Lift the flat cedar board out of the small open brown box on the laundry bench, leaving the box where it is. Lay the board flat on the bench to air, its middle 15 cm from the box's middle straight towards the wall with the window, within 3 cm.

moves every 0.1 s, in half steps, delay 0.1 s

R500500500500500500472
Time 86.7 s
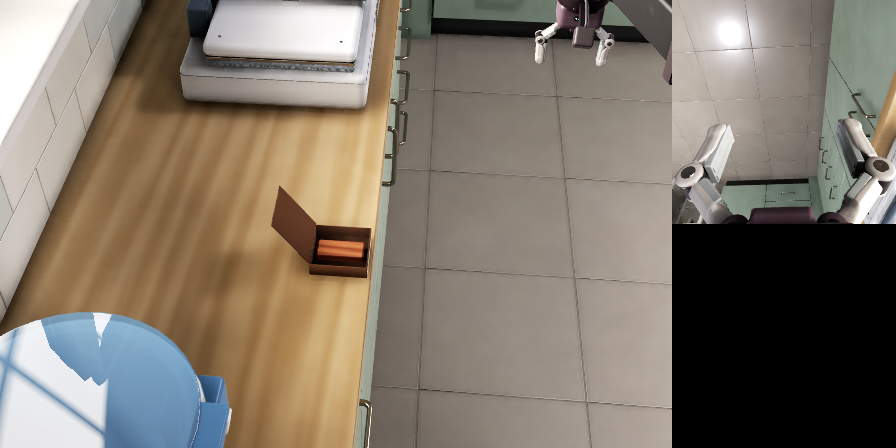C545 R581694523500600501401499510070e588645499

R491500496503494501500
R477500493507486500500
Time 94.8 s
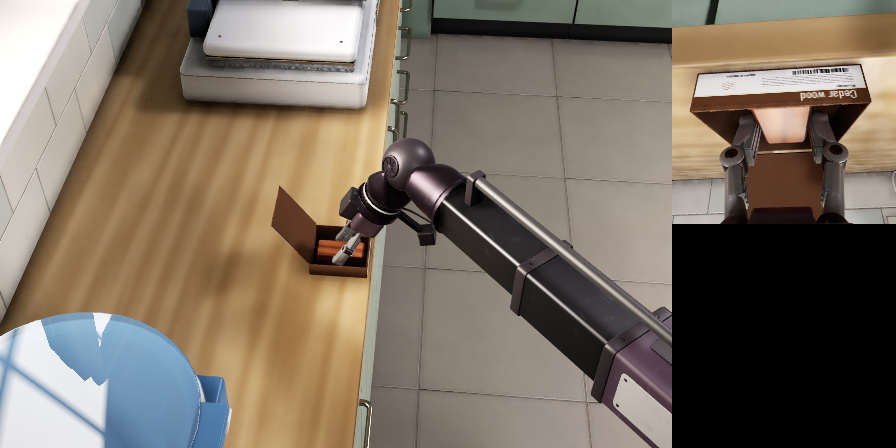C545 R502759499452587505489500401033e540716476

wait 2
R500496500
R500488500e499488498
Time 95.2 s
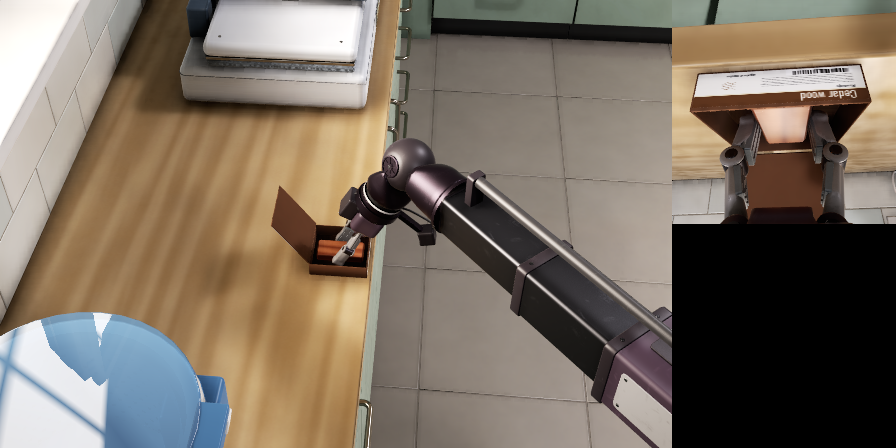C545 R502759499452587505489500401033e540716476

R500474500e500474500
R500458500e502464499
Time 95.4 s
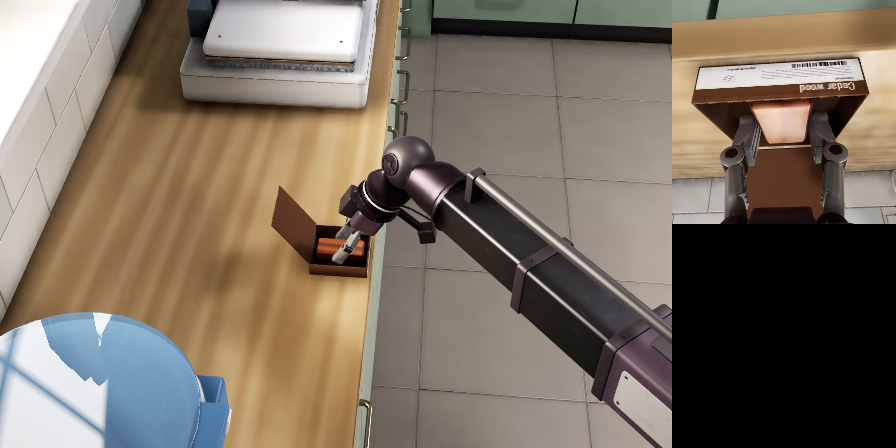C545 R502757499452587505489500401033e540715476

R501446502e504456500
R501440502e506456498
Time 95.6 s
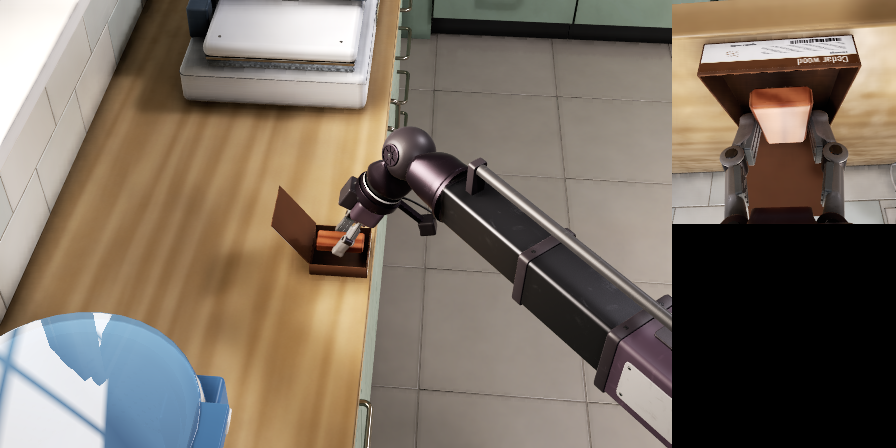C545 R502751499451587505489500401033e540709476

R500442500e505456497
R499446498501500497500e501456497
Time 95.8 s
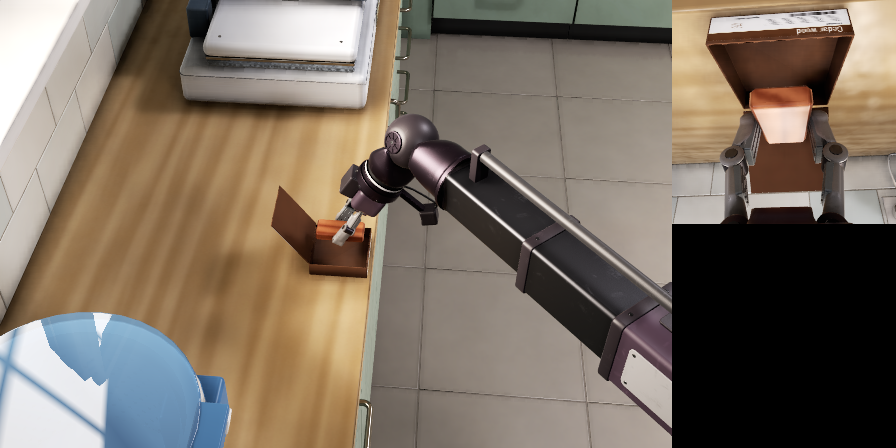C545 R502747499450587505489500401033e541706476

R500446500e501456497
R500448500e500456500
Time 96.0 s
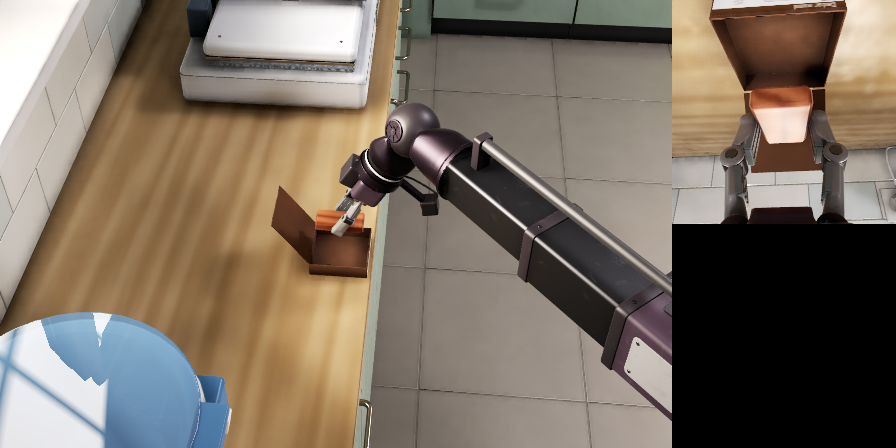C545 R502742499450586505489500401033e541701476

R500446500e500456500
R500452500e498456501
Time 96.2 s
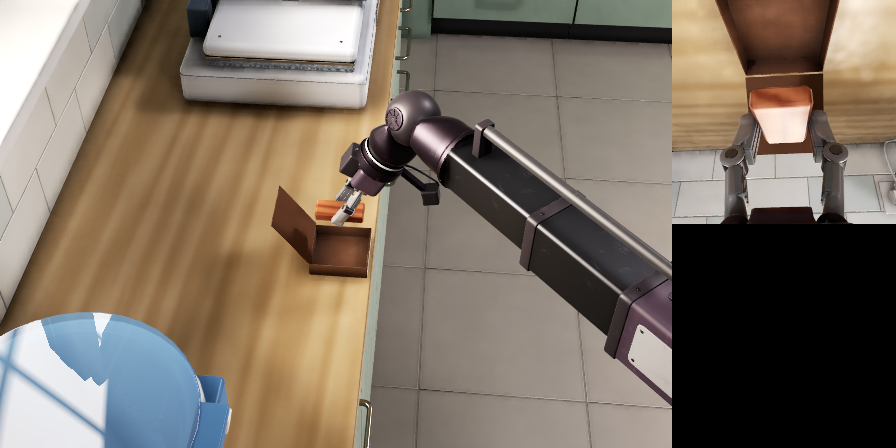C545 R502736499450586505489500401033e541694476

R500462500e494460502
R500480500e496478500
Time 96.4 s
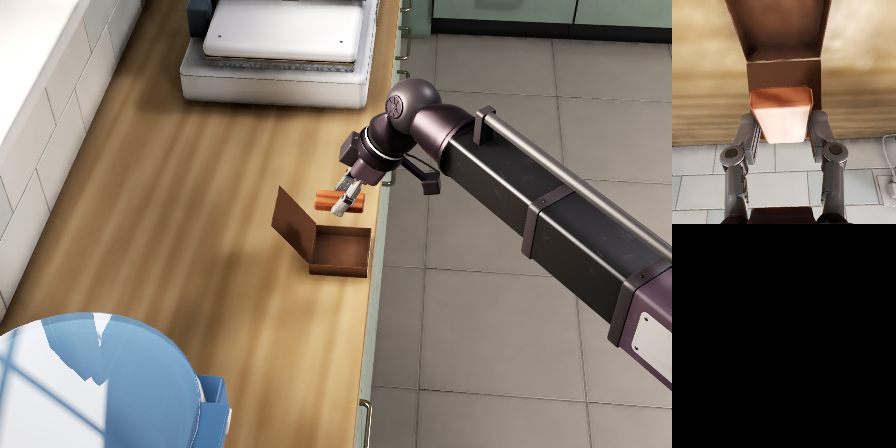C545 R502732499451587505489500401033e540689476

hold
hold
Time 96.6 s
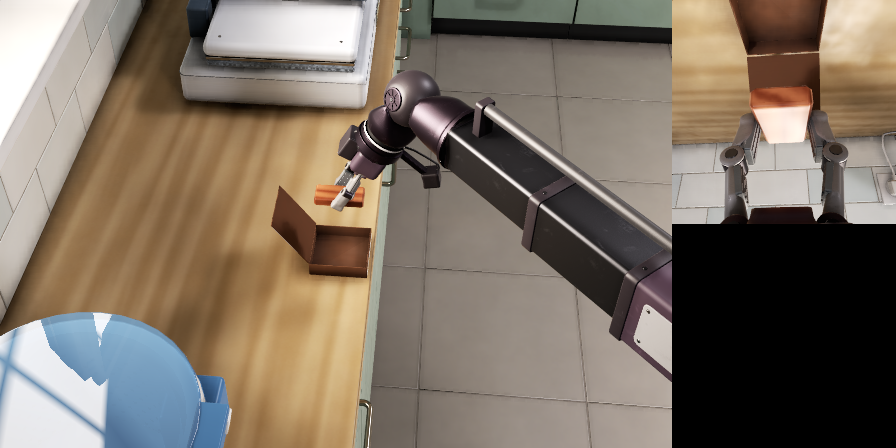C545 R502731499451587505489500401033e540688476

R492500503500510500500
R483500504500520500500
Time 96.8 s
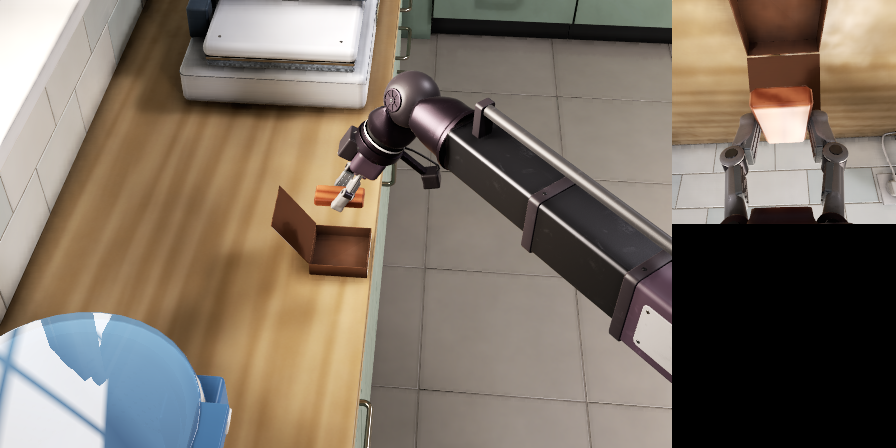C545 R501731499451587507487500401033e540688476

R473500503500528500500
R472500504500534500500
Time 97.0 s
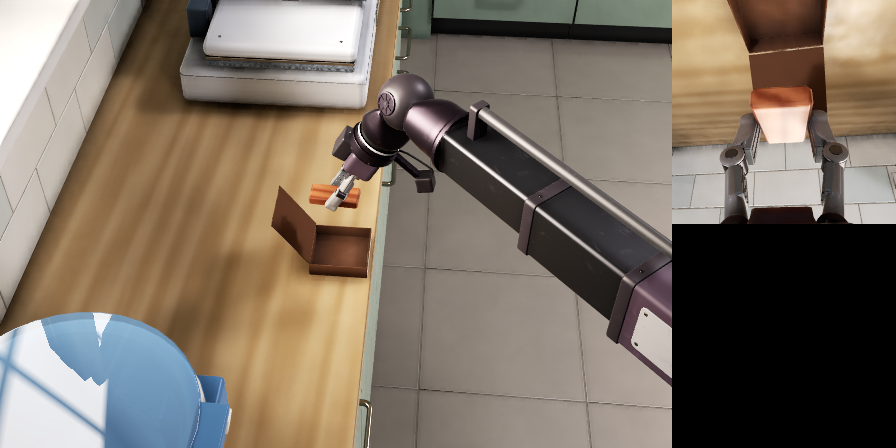C545 R498731499453587511477500403033e537688474

R469500503502538499500
R469498503502538499500
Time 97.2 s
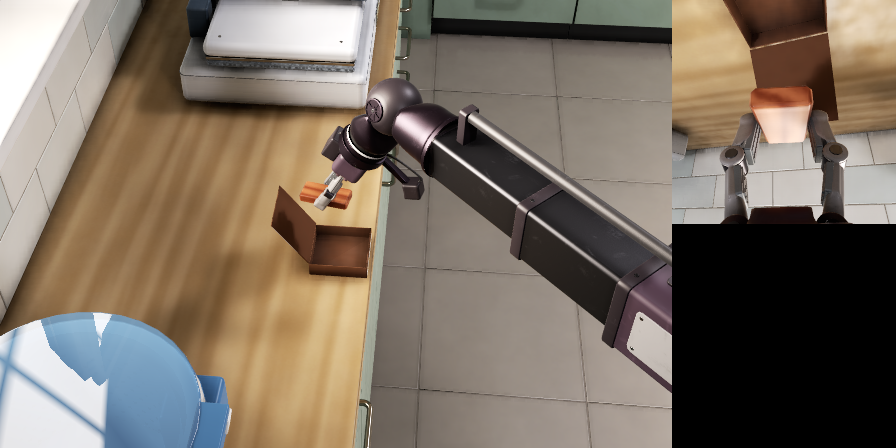C545 R495731500455587518463500407033e533688471

R469498503500538500500
R469500503500536500500
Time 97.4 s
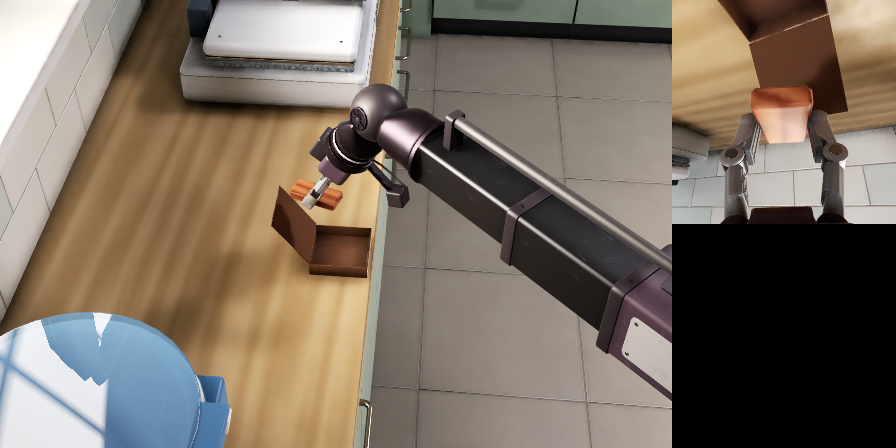C545 R491731500458587524450500413033e528688469

R470500505500536500500
R469500503501538502500
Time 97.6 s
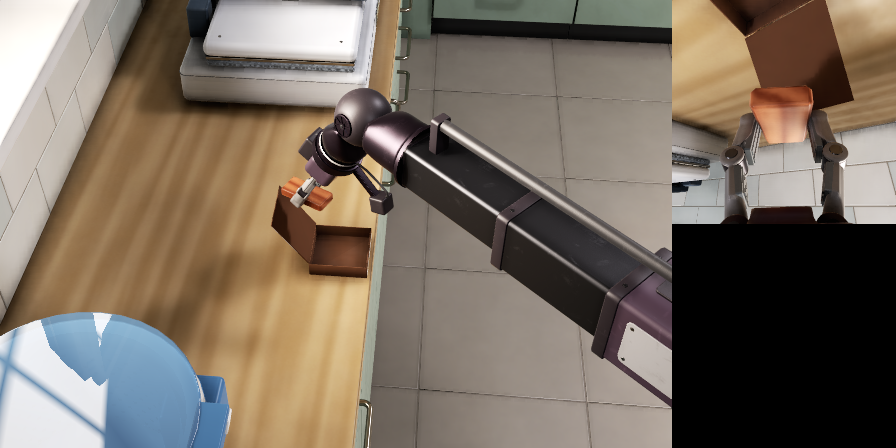C545 R489731500461588528442500419033e526688468

R469500503503538501500
R469500503502536499500
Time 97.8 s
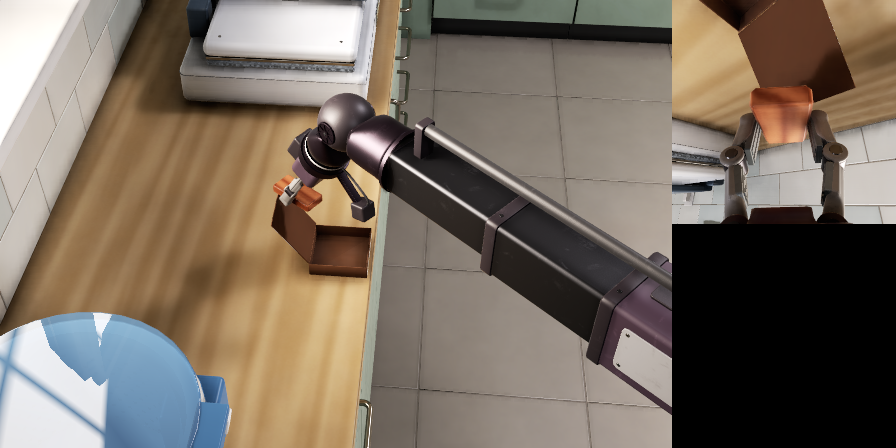C545 R485731501466587535428500430033e519688465

R470500505500536500500
R469500503500538500500
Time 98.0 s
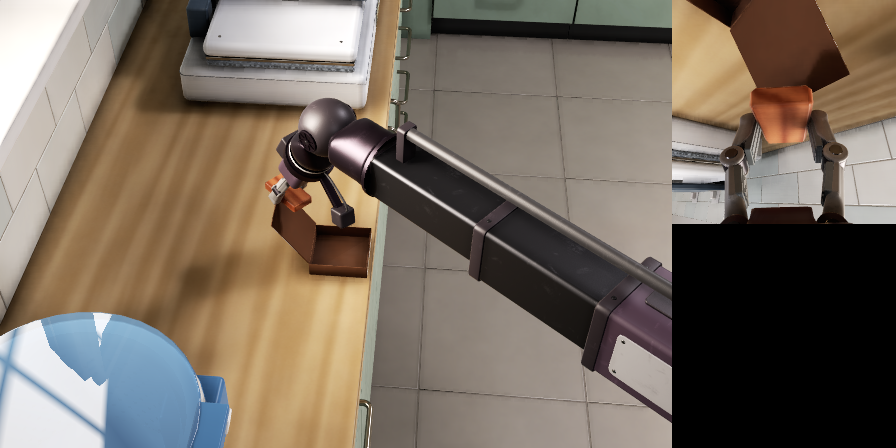C545 R482731501470587539422501438033e516688465

R469500503500538500500
R469500503500538500500
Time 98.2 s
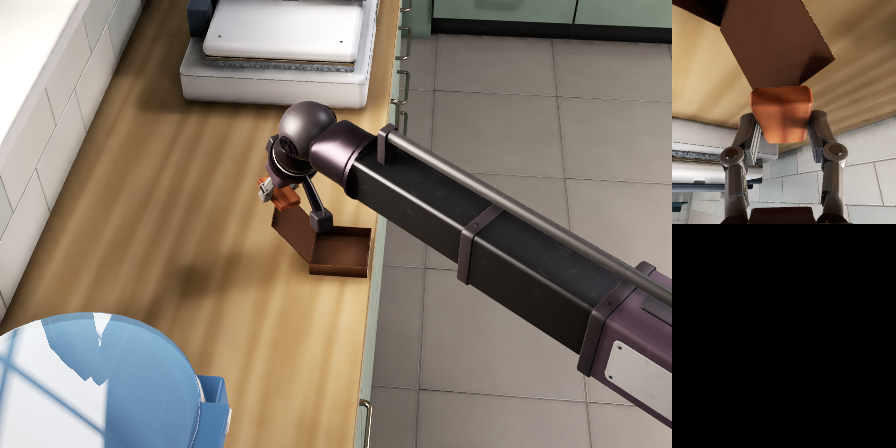C545 R478731501477587543412500453033e508688463

R469500503500538500500
R469500503500536500500
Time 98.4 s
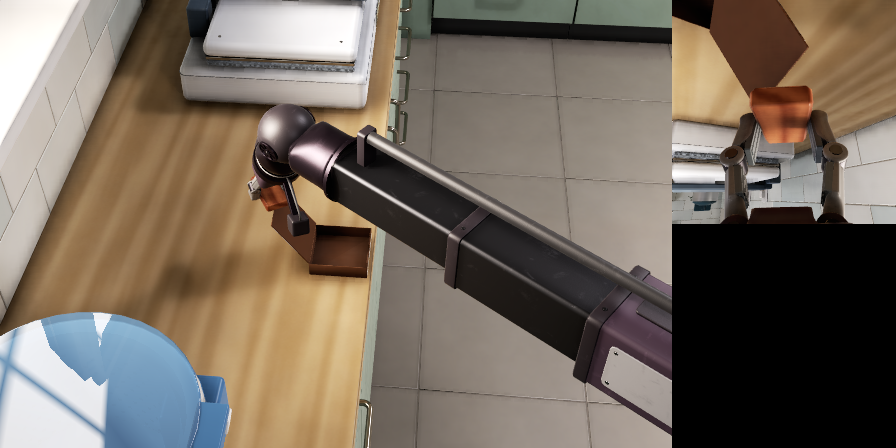C545 R474731502484587546406500466033e501688463

R471498502500536500500
R471498502500538500500
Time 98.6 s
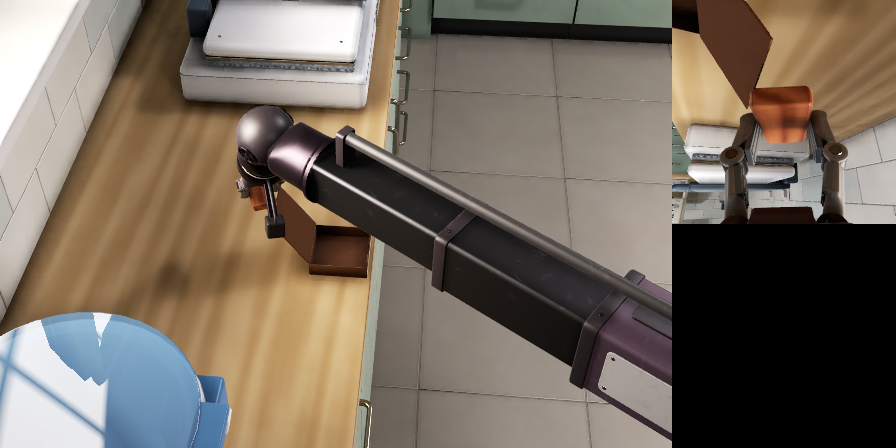C545 R471731502490587548402500479033e496688463

R469500503500538500500
R469500503502536499500
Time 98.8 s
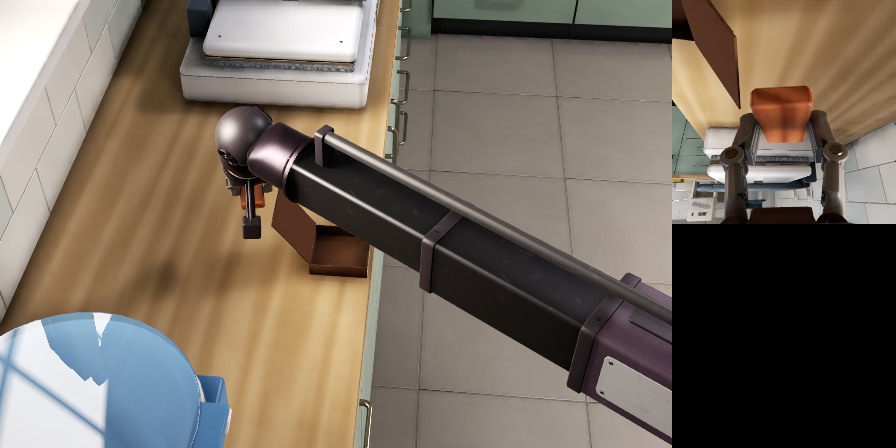C545 R468731502497587548400500493033e489688463

R475500502502530499500
R481500500500522500500
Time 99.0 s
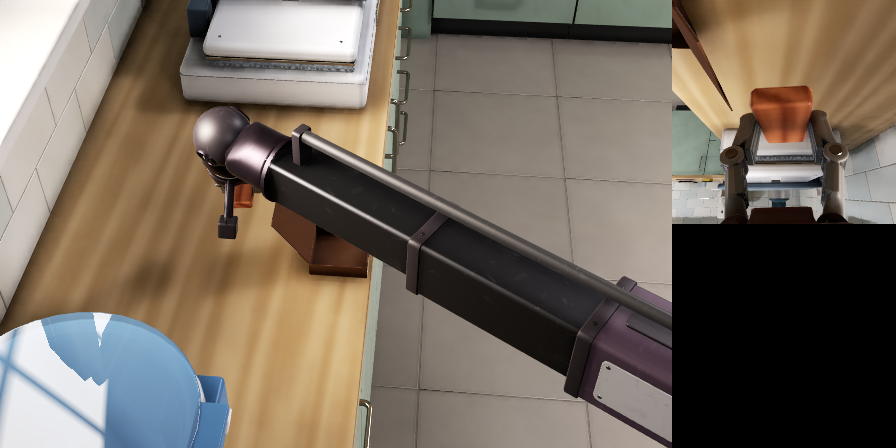C545 R465731503503587549400501505033e483688463

R491500501500512500500
hold
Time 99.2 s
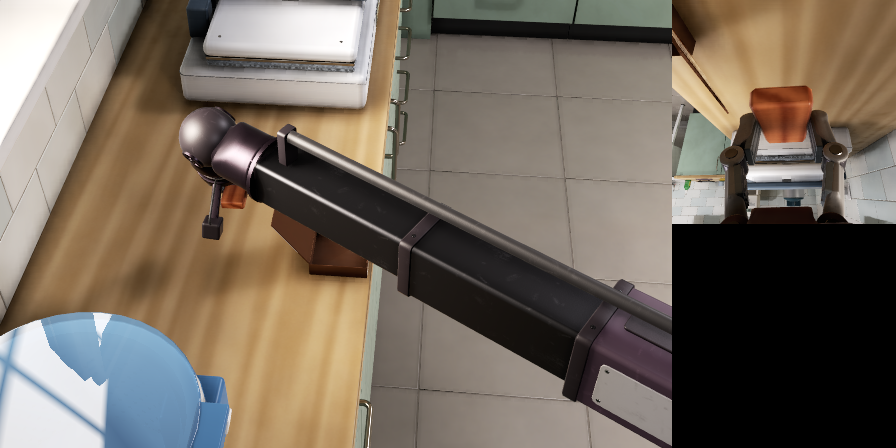C545 R463731503506587549401501511033e481688464

hold
R500500500
R498508501e500508500
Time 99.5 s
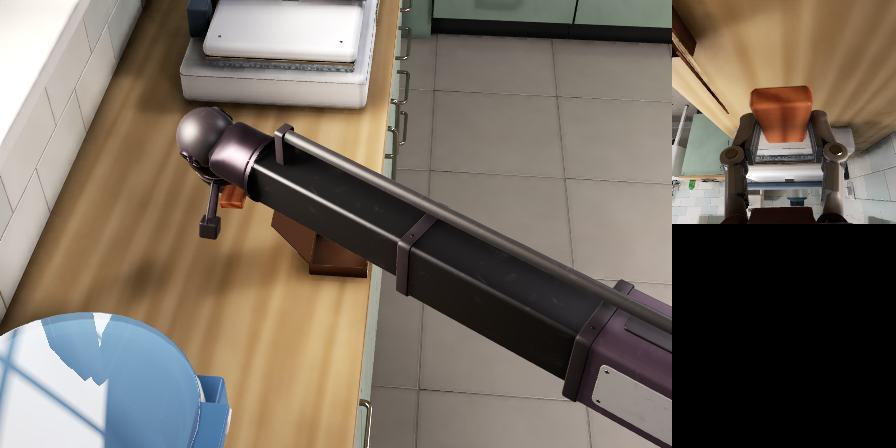C545 R464731503506587549401501511033e481688464

R498522501e500522500
R500536500e500536500
